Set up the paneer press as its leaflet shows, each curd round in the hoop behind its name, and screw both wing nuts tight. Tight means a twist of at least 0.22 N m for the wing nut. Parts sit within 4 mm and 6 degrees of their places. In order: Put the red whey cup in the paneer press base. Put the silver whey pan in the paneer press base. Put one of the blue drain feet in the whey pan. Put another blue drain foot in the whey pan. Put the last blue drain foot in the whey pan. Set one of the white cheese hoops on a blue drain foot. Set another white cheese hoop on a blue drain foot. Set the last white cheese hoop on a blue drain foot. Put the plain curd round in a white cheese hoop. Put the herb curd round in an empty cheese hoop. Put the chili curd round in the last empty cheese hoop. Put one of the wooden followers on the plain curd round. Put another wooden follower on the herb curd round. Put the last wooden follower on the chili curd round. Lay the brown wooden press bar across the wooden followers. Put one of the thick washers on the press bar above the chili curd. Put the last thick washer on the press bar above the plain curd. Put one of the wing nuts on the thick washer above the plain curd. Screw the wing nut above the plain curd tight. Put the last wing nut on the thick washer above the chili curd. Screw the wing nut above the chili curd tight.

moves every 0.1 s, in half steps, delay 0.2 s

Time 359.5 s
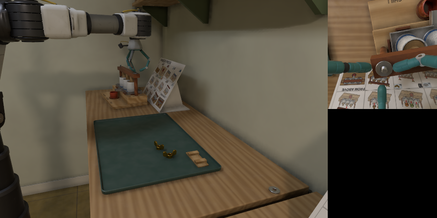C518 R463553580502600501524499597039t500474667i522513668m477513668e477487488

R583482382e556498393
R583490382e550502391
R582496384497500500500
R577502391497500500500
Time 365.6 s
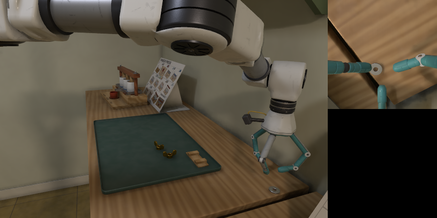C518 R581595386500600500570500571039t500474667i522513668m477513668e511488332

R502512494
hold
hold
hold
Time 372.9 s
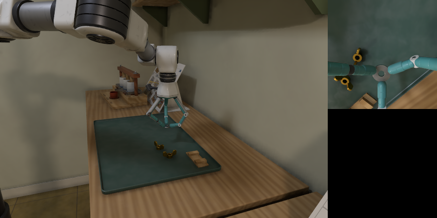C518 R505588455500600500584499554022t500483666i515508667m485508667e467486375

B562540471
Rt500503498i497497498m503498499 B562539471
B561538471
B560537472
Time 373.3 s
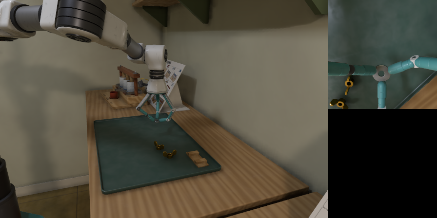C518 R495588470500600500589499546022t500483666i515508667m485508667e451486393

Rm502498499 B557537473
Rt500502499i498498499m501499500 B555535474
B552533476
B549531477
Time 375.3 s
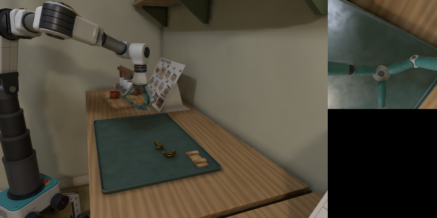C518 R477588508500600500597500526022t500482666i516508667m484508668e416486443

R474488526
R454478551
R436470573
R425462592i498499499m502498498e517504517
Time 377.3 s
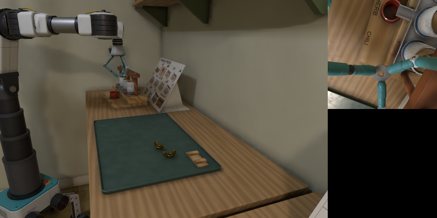C518 R437562584501600500596499526022t500482666i516508667m484508667e442487492

R478456629
R478454629503498500500
R476456628
R478458629
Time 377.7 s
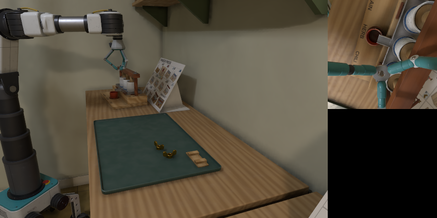C518 R434555606501600500596500526022t500482666i516508667m484508667e443484515

R478460629t500503499
R478468631i497498499e462480627
R478478629
R479500620
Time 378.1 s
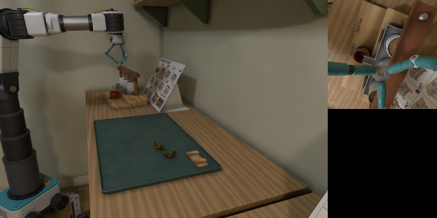C518 R430548628500600500596500527022t500483666i516508667m484508667e440482537

R480520604
R486536571t500503498i496498498m503498498
R491540537
R496528512
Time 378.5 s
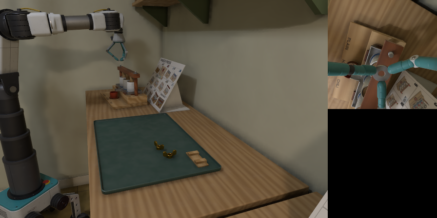C518 R427547649500600500596500527022t500483666i516508668m484508667e432480557

hold
hold
hold
R496498499
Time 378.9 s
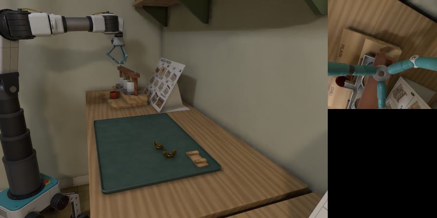C518 R426553654501600500596499527022t500483665i516508668m484508667e430483561

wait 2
R498498499498500499500
R500500497
R501502498
R500506497
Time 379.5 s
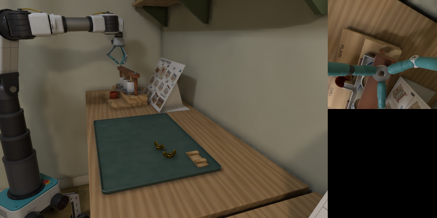C518 R426553654501600500596499527022t500483665i516508668m484508667e430483561

R498508499
R497510498
R498510499
R497508498
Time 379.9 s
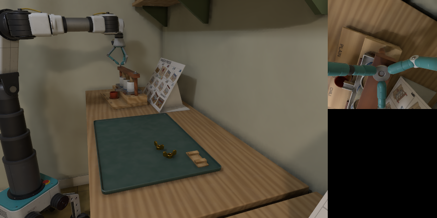C518 R427554653501600500596499527022t500483665i516508668m484508667e430484561

R498504499
hold
hold
R496498499
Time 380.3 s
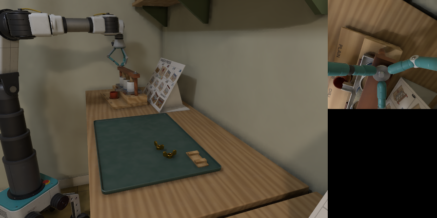C518 R427556653501600500596499527022t500483665i516508668m484508667e430485561

Ri496497497m503498499
hold
hold
R497500498
R497504498t500502499i497497498m503499499
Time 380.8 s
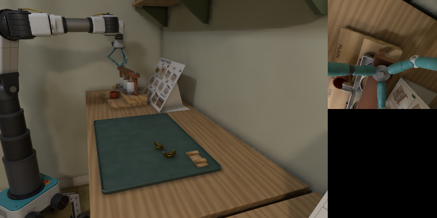C518 R427556654501600500596499527022t500483665i515508667m484508667e430485561

R497506498t500501500i497498499m502500500
R497506498i498498499m501500500
Ri499500500
Rt500499500i500501500m499500500
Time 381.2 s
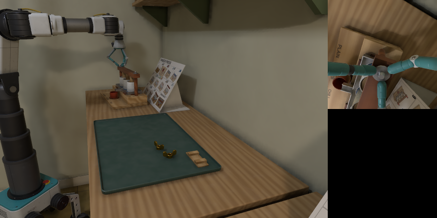C518 R427557653501600500596499527022t500483666i516507667m484508668e430485561

Ri501501500
Rt500497500i502501500m498501500
Rt500496500i503502500m497502500
Rt500493501i506504500m494504500
Rt500493501
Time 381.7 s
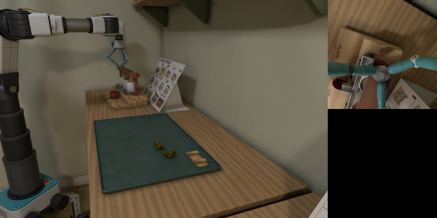C518 R427557653501600500596499527024t500482665i517508667m483508667e430485561

Rt500496501i505504500m496503500
Rt500499501i503503500
Rt500500501
Ri500500501
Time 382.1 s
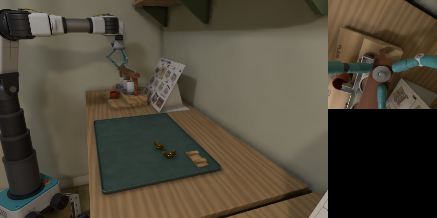C518 R427558653501600500596499527039t500474666i522512667m478512667e430486561

Ri499499500
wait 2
R497488500
R497476500
R497454500
R497440498e497472505
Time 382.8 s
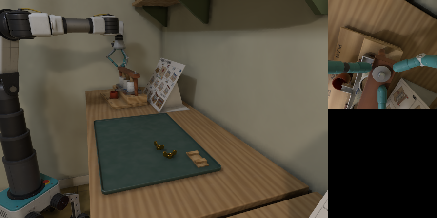C518 R427558653501600500596499527040t500474667i523513667m477513667e430485561

R497442498
R497454498
R496474499
hold
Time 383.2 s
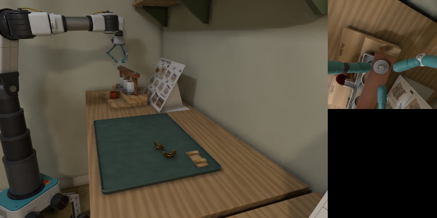C518 R427549653501600500596499527040t500474667i523513667m477513667e429481561

hold
hold
hold
hold
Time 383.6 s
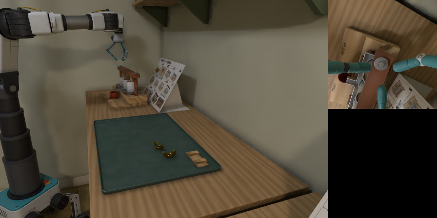C518 R427547654501600500596499527040t500474667i523513667m477513667e429480561

Rt500497504i502501504m498501504
Rt500482518i514508518m486508518
Rt500457530i536521530m464521530
Rt500443525i545526526m456526526
Rt500454512i537522513m463522513
Ri525514502m476514502
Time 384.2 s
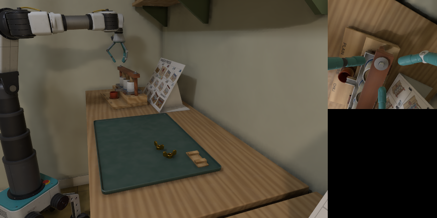C518 R427546654501600500596499527081t500452688i540523687m460523687e429480561

Rt500491500
hold
Ri501501500
R497490493500498500500t500506500i494497500m505497500
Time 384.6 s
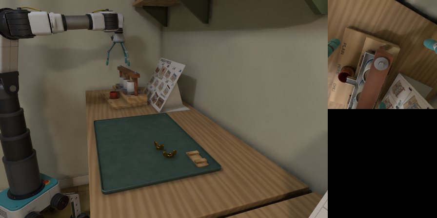C518 R427546654501600500596499527175t500405700i583547699m418547700e429480561

R497478483t500512500i489494500m510494500
R498470457500496500500t500511500i490494500m510494500
R501470420500492500500t500511500i490494500m510494500
R500482385500490500500t500511500i490494500m510494500e548494397
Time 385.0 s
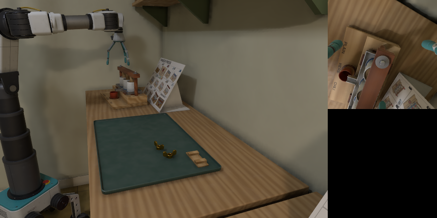C518 R427545652501600500596499528160t500413700i575543700m425543700e430480561

R503494365499488502500t500511500i490494500m510494500
R503506357499488502500t500510500i490494500m510494500
R503514357499486502500t500511500i489494500m510494500
R506518357499486502500t500511500i489494500m510494500
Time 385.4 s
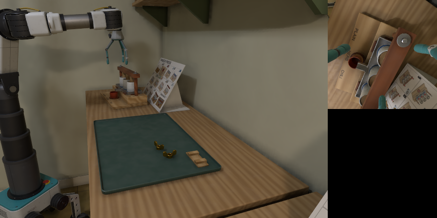C518 R428542634501600500594499533132t500427700i563536699m438536700e437479545

R508520357497486500500t500511500i489494500m510494500
R513520357497486500500t500511500i489494500m510494500
R516520359497486500500t500511500i490494500m510494500e502512362
R522518361499486502500t500511500i490494500m510494500
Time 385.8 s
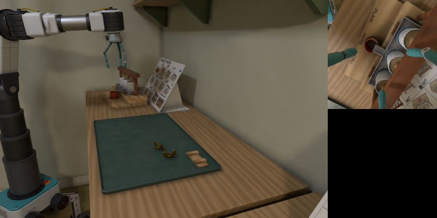C518 R430546610501600501591499541102t500441700i549528699m450528700e443482522

R525518361499486502500t500511500i490494500m511494500
R529520362499486502500t500512500i490494500m511494500
R534522362497486500500t500512500i490494500m511494500
R537522365497488500500t500513500i490494500m511494500
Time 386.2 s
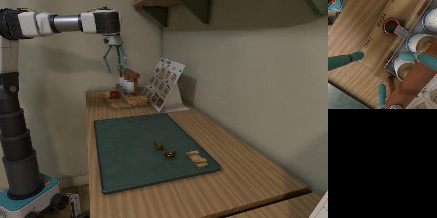C518 R434549586501600501587499549072t500456700i536521699m463521700e443484498

R541520365497488500500t500513500i489494500m511494500
R545518368500486500500t500503499i497498499m503498499
R548518367500486500500t500507498i491495498m509495498
R551520369498486499500t500504500i497499500m502499500
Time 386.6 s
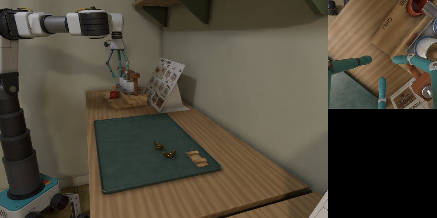C518 R441553563500600500583500555041t500473700i523513699m477513700e436486474

R554520369498486499500t500505499i495498499m505497499e433512401
R557520371497486500500t500499501i501501501m499501501
R558520372500486500500t500500501
R560520371500486500500t500500501e436506428
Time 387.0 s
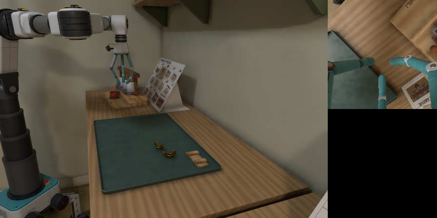C518 R451557541500600500578500562031t500477699i519511698m481511698e425487455

R558520370498486499500e437506436
R557520371498486499500e442506444
R557520371498486499500e447504453
R558520372498486499500e455502463
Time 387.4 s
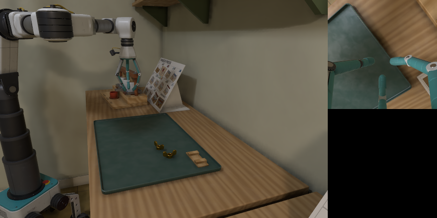C518 R461561519500600500573500568034t500477700i520512699m480512699e414489442

R560520373498486499500e463504469
R558520372498486499500
R558520372500488500500
R558520372500488500500
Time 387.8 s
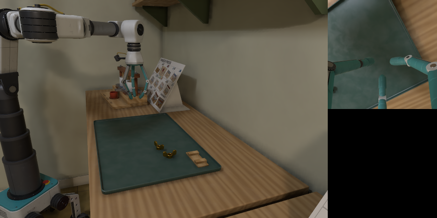C518 R472565498500600500567500574034t500477700i520512699m480512699e406489434

R560520373498486499500e492502494
R560520373498486499500e501506498
R559524375498486499500e509508504
R558528377498486499500e517506510
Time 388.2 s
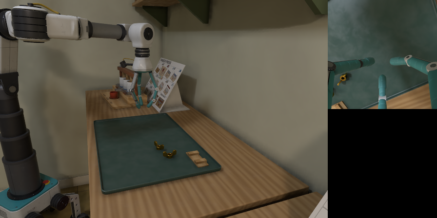C518 R482569476499600500561500579034t500477700i520512699m480512699e401489431

R557536378498486499500
R554548386498488499500
R548564394500490497500
R537570421500492497500
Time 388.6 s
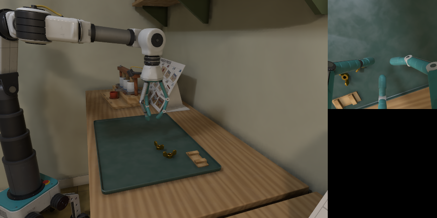C518 R493574455499600500555500584034t500477700i520512699m480512699e403490432

R520564451
R508546479497496498500e527522521
R500524493
hold
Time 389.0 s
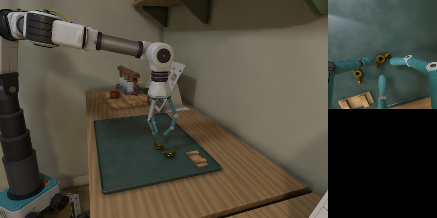C518 R499586442499600501551500586034t500477700i520512699m480512699e408492436

hold
hold
hold
hold
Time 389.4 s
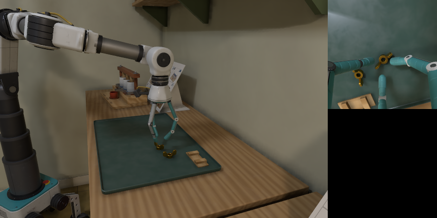C518 R500588441500600500550501587034t500477700i520512699m480512699e408494437

R497498505
R495498507
hold
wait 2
R494504501500504500500
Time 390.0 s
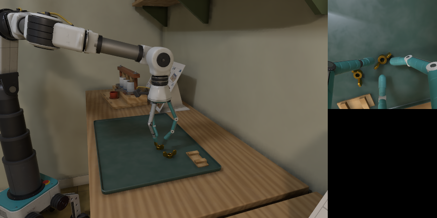C518 R499588442500600500550501587034t500477700i520512699m480512699e408494437

R494514501500508500500
R494528501500508500500
R496538502
R496536502
R496530502
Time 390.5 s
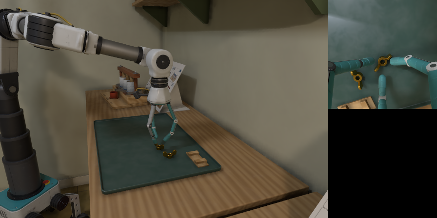C518 R499591442500600500553501585034t500477700i520512699m480512699e408494437

R496520502
R496512502t500503500i498499500m502499500
R496506502t500506500i497497500m504497500
R496504502i497497500
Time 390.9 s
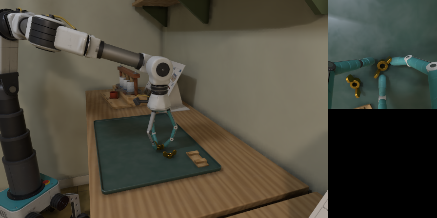C518 R499597442500600500554501584034t500477700i520512699m480512699e409496438

Rt500506500i496497500m504498500
Rt500506500i496498500m504498500
Rt500506500i496498500m504498500
Rt500500499i496498500m504497500
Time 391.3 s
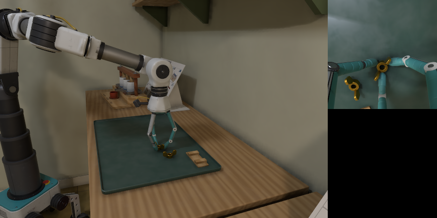C518 R499598442500600500554501584023t500483700i516509699m484509699e410496438

Rt500499499i496497500m499500500
Ri496497500
Rt500504499i497498499m504497499
Rt500511497i491494496m513492496
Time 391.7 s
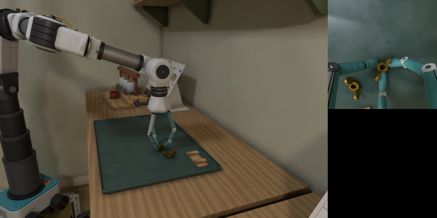C518 R499598442500600500554501584019t500484700i513508700m487508700e410496438

R496488502t500510497i493495496m511493496
R495472507t500510497i490494496m512492496
R487454525500494500500t500511496i488493495m513490494
R474438558500486500500t500512496i487493495m514489494
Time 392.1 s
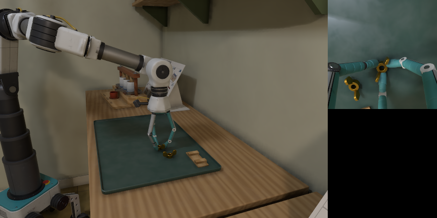C518 R499598442500600500554501584016t500486699i512507699m487508700e410496438

R461434590500480500500e480488483
R452438613500474500500e483488486
R448446622502472501500e487496491
R446454628502470501500t500512496i487492495m515488493
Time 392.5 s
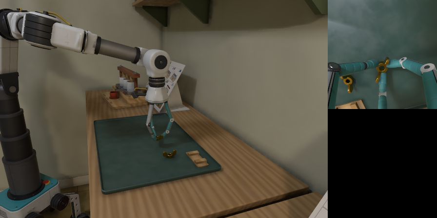C518 R496590449500600500548500588015t500486699i511507699m487508700e406493435

R445460630502470501500t500514495i485491493m517487492
R444464632502468501500i484491493m518486491
R445466630500468500500e520496514
R446464631500468500500e528498520
